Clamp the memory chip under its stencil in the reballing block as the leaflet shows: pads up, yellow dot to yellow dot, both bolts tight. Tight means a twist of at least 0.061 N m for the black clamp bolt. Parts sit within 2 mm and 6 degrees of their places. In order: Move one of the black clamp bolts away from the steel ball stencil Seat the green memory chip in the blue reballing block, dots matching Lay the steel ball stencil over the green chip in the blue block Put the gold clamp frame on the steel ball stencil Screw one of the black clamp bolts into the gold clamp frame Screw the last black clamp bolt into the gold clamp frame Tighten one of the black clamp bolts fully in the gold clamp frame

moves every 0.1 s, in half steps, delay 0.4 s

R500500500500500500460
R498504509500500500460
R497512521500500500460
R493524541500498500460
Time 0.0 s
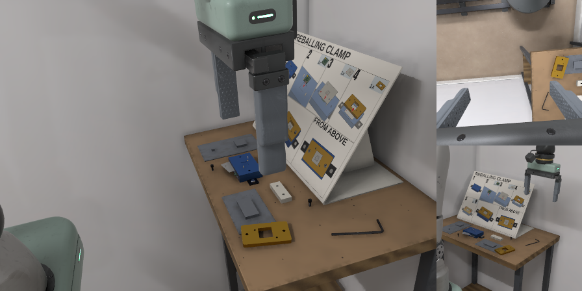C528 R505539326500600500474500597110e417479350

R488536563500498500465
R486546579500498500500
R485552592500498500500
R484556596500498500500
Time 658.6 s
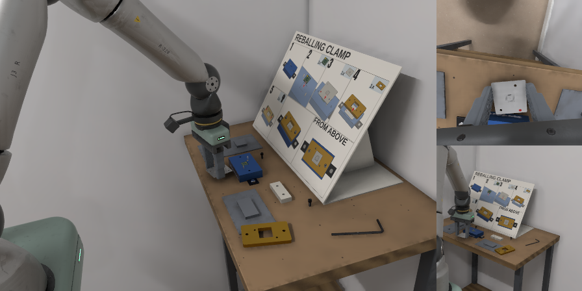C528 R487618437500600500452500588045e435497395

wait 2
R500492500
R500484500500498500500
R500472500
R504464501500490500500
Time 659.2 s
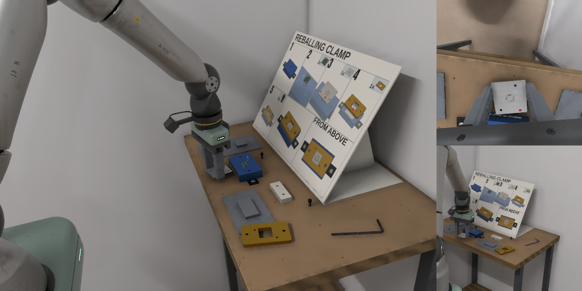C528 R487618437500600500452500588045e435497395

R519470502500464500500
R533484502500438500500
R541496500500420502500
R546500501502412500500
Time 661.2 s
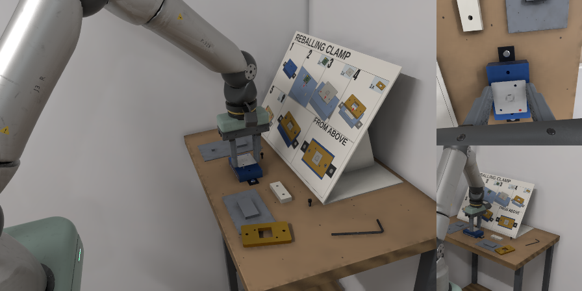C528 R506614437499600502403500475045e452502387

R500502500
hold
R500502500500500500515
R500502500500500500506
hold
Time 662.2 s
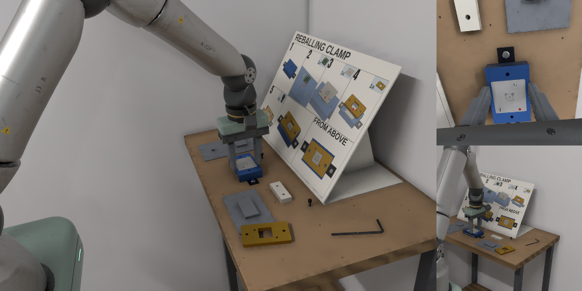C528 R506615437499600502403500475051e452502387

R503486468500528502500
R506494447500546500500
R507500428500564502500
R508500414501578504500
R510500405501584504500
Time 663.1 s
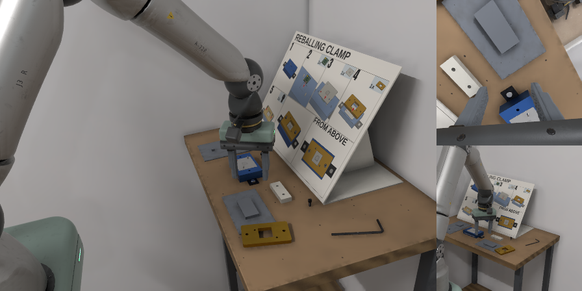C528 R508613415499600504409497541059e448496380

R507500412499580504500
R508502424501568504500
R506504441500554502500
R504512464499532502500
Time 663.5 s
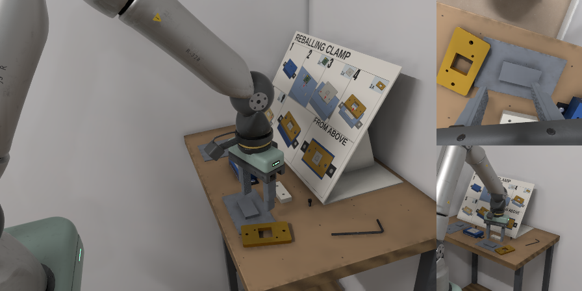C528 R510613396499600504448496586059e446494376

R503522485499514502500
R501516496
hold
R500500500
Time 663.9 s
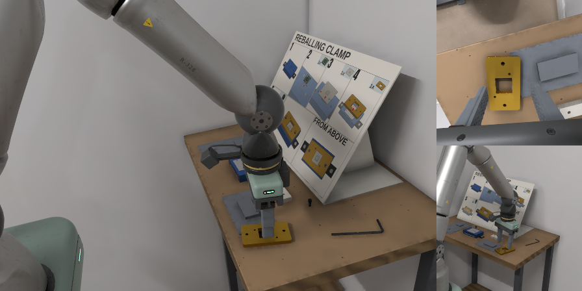C528 R511614380498600505495494600059e447493373

hold
hold
R499506502500500498500
R500512502501500498500
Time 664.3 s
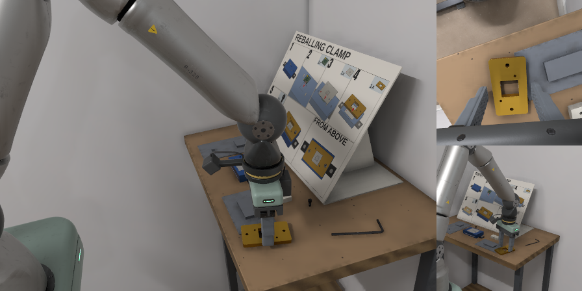C528 R511616380498600505497495600059e448494373

R500514502
R500512500
hold
R500502500
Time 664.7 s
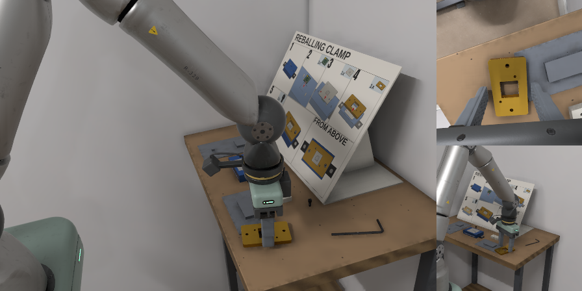C528 R511617380499600505497495600059e448494373

hold
R500500500500500500485
hold
hold
hold
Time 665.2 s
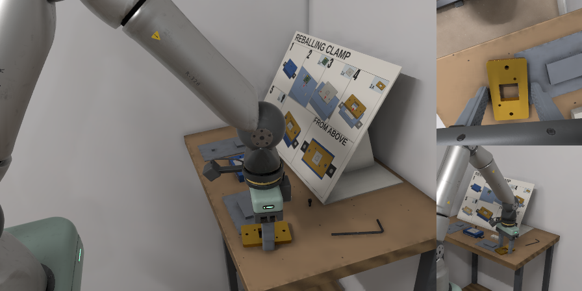C528 R511619380499600506497494600059e449495373

hold
R500500500500500500492
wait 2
R500492500
R500484500
R500472500
R499462506500494500500
R496466528500476498500
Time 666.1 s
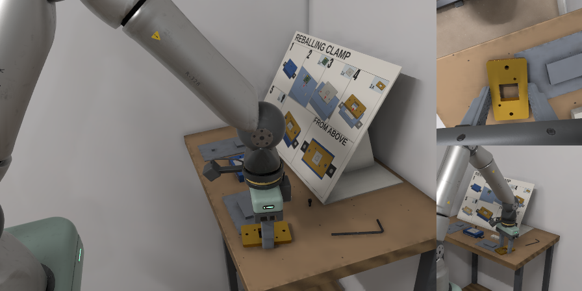C528 R511619380499600506497494600049e449495373

R494476553498454499500
R494488576497434497500
R492496593499422496500
R490500601499414496500
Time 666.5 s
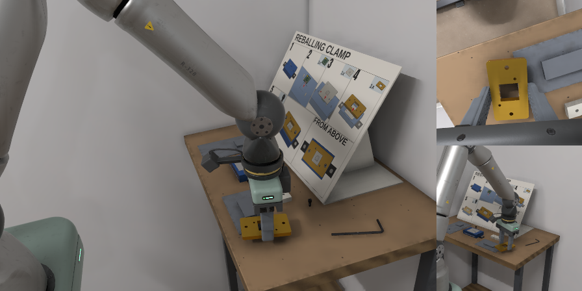C528 R511613381499600506495494600049e446492372

R490500603499412496500
R488500604499412496500e506516534
R488500602498412499500
R489500599498414499500
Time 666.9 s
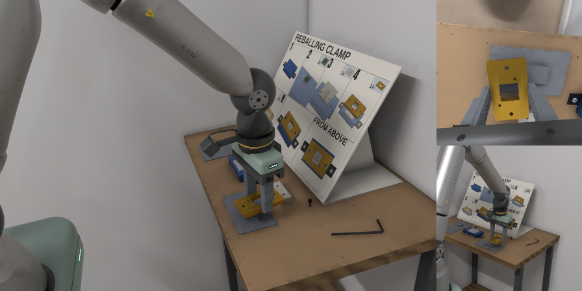C528 R509610399499600504443497582049e444493376

R492500593500420498500
R492500578500432498500
R493500564500446498500
R495506540500466500500
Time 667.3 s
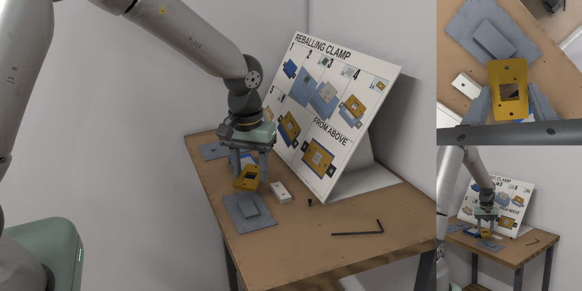C528 R507610419499600502406499535049e446496382

R497510521500482500500
R500508508500492500500
hold
hold
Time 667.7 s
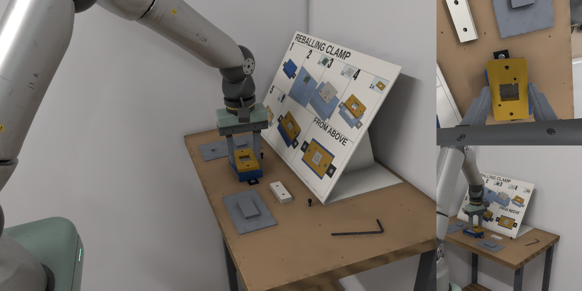C528 R505610438500600500402500479049e450501388

hold
R500504498
R500510498
R500514500
R500512500
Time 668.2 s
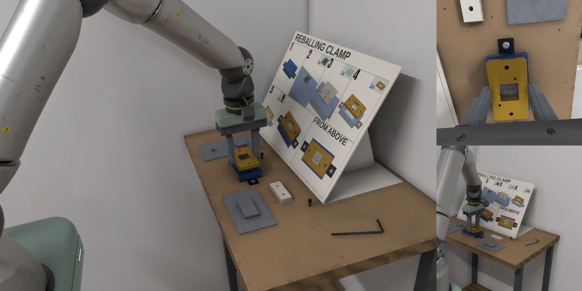C528 R505612440500600500403500474049e450502389

R500506500
hold
hold
R500502500500500500515
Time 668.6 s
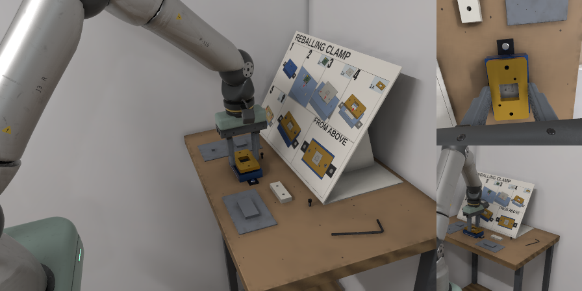C528 R505614440500600500403500474049e451503389

R500502500500500500506
hold
hold
hold
hold
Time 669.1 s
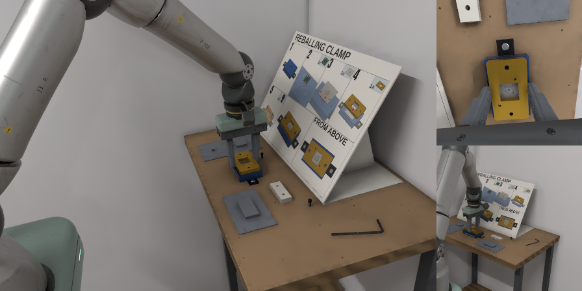C528 R505614440500600500403500474051e451503389

R501486498
R504476493500494500462
R519480475500480500500
R537490456500466500500
R552496436500454500500
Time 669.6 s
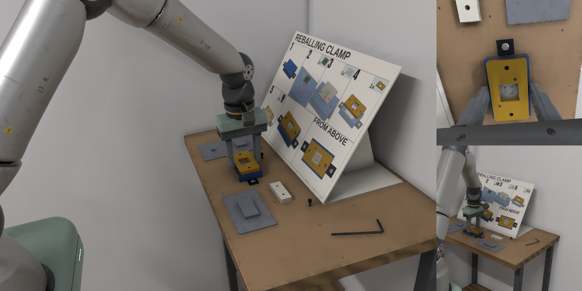C528 R505614440500600500403500474055e451503389

R559498422500444500500
R564500416500438500500
R566500416500436500500
R566500418500438500500e533512451
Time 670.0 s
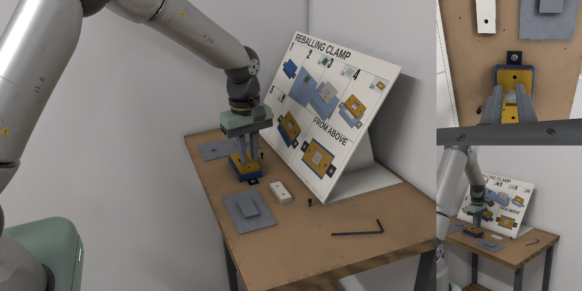C528 R511610432500600500410500456017e454502382

R563502419500440500500e532512453
R553502431500448500500
R543506446500460500500
R525516469500476500500
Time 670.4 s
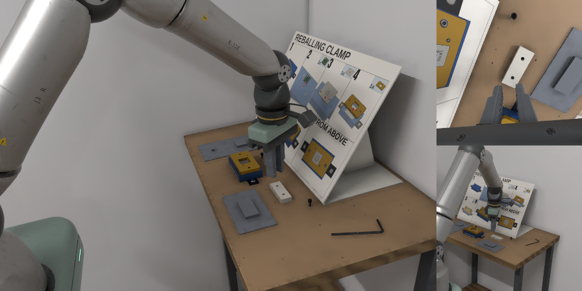C528 R523610416500600500435500424017e461503373

R509524487500490500500
R503516497
hold
R500500500
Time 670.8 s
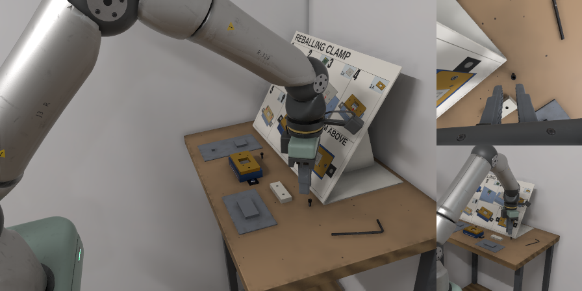C528 R536611400500600500471500404017e468507363

hold
R500502500
R498510500
R496518501
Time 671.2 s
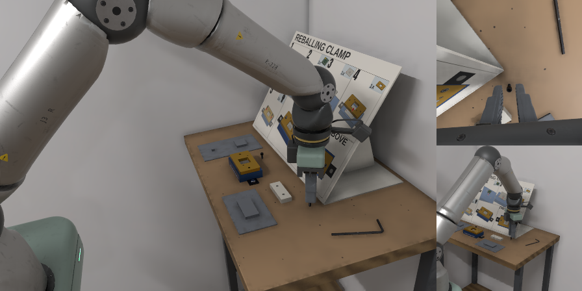C528 R537614399500600500474500403017e469508363

hold
R500504500
hold
R500500500502500500490
hold
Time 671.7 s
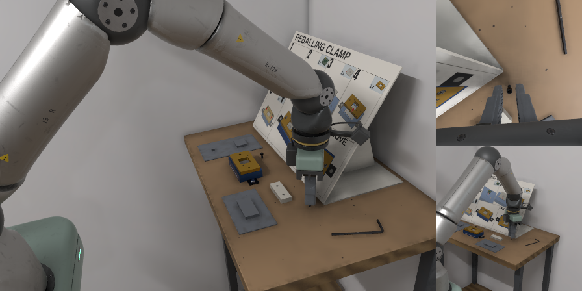C528 R536617399500600500474500404017e470509363

hold
R500502500500500500497
hold
R500500500
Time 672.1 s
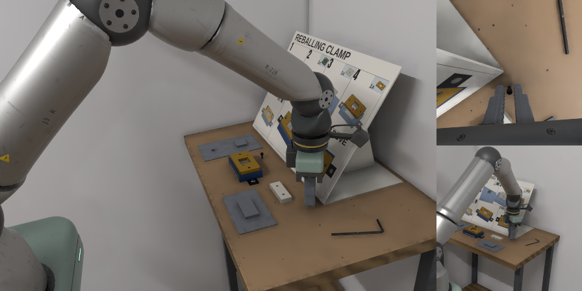C528 R536617399500600501474501404007e470508363

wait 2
R500492500
R500482500
R498468500500498500500
R495460505498494500500
R478466526500474500500
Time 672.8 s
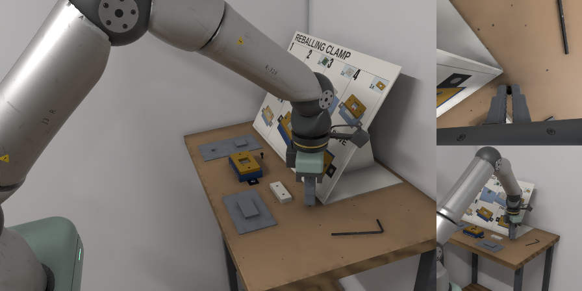C528 R536617399500600501474501404007e470508363

R457480550500450500500
R440490566500432500500
R429498579500422500500
R427500580500418500500
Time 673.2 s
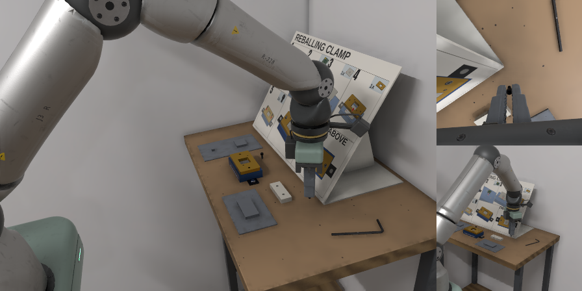C528 R535610400500600500478500402007e466505362

R428500577500420500500
R438500569500432500500
R452502555500446500500e510510500
R469506534500464502500e520516489
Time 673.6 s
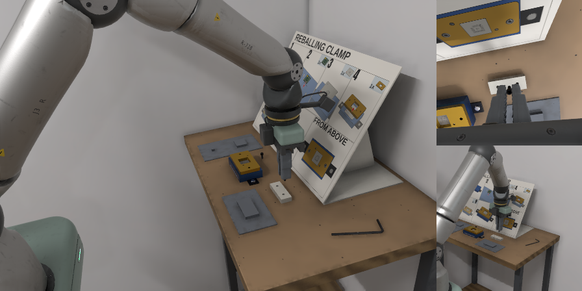C528 R521608416500600500532500405007e463502365

R483508516500480502500e515512492
R492506508e507506496
hold
R502500500
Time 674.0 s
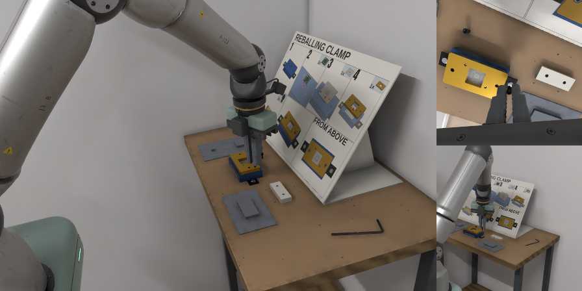C528 R509608429501600500570499429007e463503367

hold
hold
R500506500
R500512500e511508493
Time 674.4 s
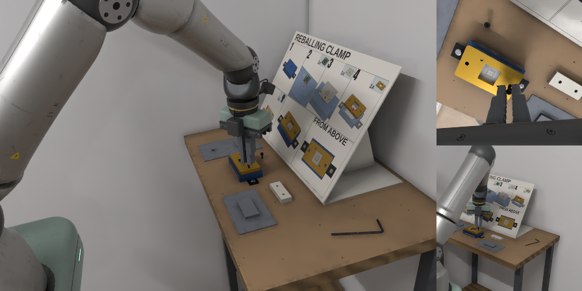C528 R507609431500600500576500435007e465505366

R500514500500498498500e514512490
R500514498e513510493
R500508500500500500500
hold
R500502500
